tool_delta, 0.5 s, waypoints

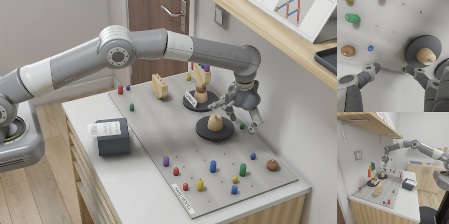R 254 1006 1322, 7 98 17, -66 -8 74, 60, tips 0 -43 176, 30 123 158, 0 40 178, -30 124 158. Base. Camera 1127, 0 59 81, 100 0 0

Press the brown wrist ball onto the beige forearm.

R507371504508479527500t500500500i500502498m500500500r500501499 B501500500
